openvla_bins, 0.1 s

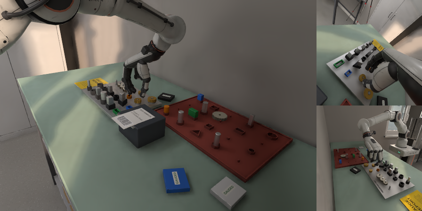R -89 -60 817, -4 88 47, -81 -30 51, 36, tips 21 38 177, 34 95 178, 9 95 178, -14 57 94, -30 56 84. Base. Camera 394, 3 -89 -46

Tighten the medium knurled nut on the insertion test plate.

130 132 126 128 127 127 67 128 128 128 128 128 128 128 128 128 128 128 128 128 128 128 128 128 128
